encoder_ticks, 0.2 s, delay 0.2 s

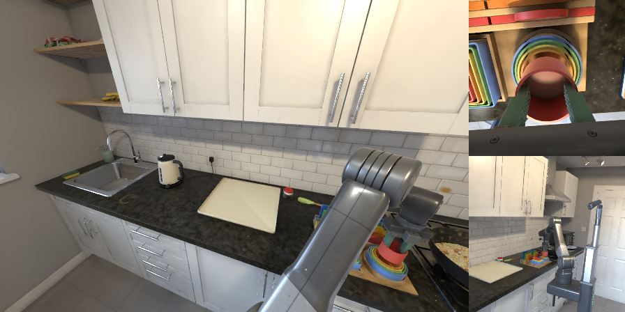R joints 42 47 62 0 70 -38, 472 -453 130, 1 0 -100, -6 -100 0, 42. Torso joints 524. Base. Camera -79 23 691, 88 25 -40, 27 -96 0
2521,2587,2754,2049,2846,1615,42,524,0,0,2048

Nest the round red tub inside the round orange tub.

2521,2598,2762,2049,2827,1615,44,524,0,0,2048
